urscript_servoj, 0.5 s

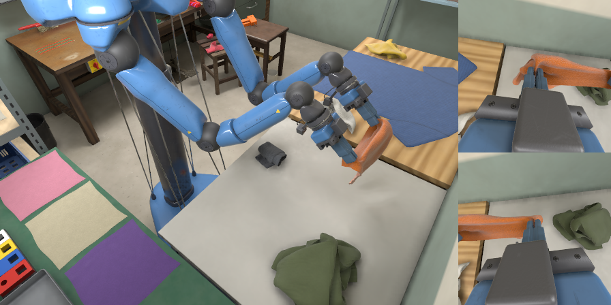R joints -28 33 99 -18 -84 18, 686 23 433, 77 5 -64, 6 -100 0, 4. L joints 3 23 113 7 -81 -6, 686 217 432, 82 -9 -57, -11 -99 0, 7. Torso joints 660. Base. Camera 780 -615 1047, -44 53 -72, 79 61 -3
servoj([-0.4826, 0.5799, 1.7256, -0.3206, -1.4742, 0.3125]) # right
rq_move(245) # right
servoj([0.0488, 0.4079, 1.9717, 0.1287, -1.4184, -0.1111]) # left
rq_move(237) # left
set_torso([0.660])
set_base([0.000, 0.000, 0.0000])

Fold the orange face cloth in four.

servoj([-0.4432, 0.6460, 1.5392, -0.2871, -1.3868, 0.3165]) # right
rq_move(255) # right
servoj([0.0455, 0.4672, 1.8008, 0.1177, -1.3376, -0.1135]) # left
rq_move(240) # left
set_base([0.000, 0.000, -0.0001])
